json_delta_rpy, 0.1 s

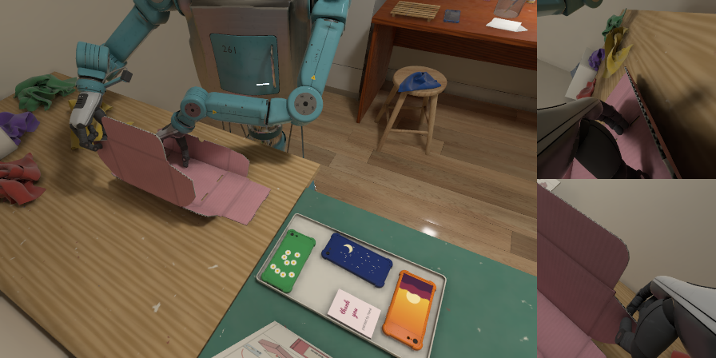R 511 -284 152, 21 18 -96, 97 -16 18, 0, tips 18 42 105, 19 56 108, 6 45 63. L 405 -182 17, 30 -3 -95, 5 100 -1, 70, tips 13 -4 124, 19 -90 125, 4 -88 125. Base. Camera 979 289 664, -63 -19 -75, -22 97 -6

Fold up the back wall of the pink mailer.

{"right": {"position": {"x": 2.4, "y": -3.4, "z": -3.9}, "rotation": {"roll": -0.4, "pitch": 0.8, "yaw": 3.4}, "thumb": {"thumb_x": -1.5, "thumb_y": -8.5, "thumb_z": 5.5}, "index": {"index_x": -1.5, "index_y": 8.0, "index_z": 6.0}}, "left": {"grip": 0.72}}
